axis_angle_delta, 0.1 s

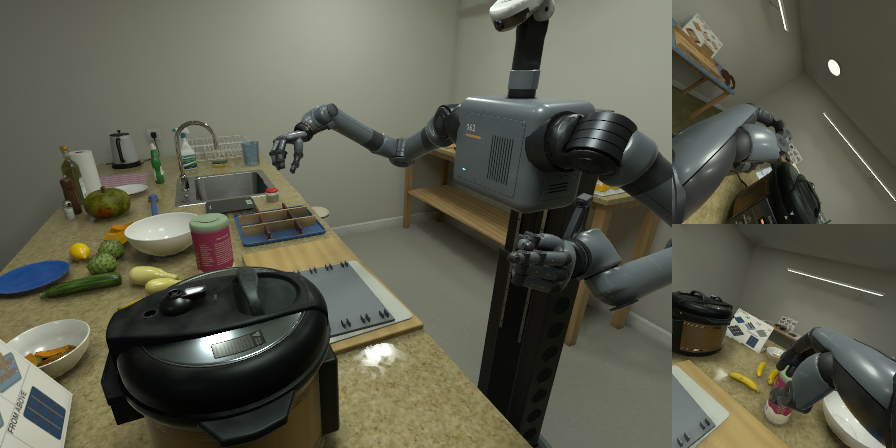R 556 -366 321, 28 46 -84, 85 30 44, 27, tips 17 25 124, 25 68 125, 6 68 125, -13 40 67. L 403 367 351, 90 -39 17, -39 -92 -6, 0, tips 36 -77 95, 29 -107 123, 6 -39 67, -13 -37 62. Base. Camera 778 748 598, -29 -87 -39, -94 33 -2

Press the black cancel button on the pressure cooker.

right position: 0.0 0.0 0.0; gripper: 2.7; thumb: 0.0 0.0 0.0; index: 0.0 0.0 0.0; ring: 0.0 0.0 -0.1
left position: 0.1 0.1 0.0; rotation: -0.92 -0.38 0.00 1.6; thumb: -0.1 0.0 0.0; index: 0.0 -0.3 -0.3; middle: 0.0 -0.1 -0.2; ring: 0.0 0.0 -0.3
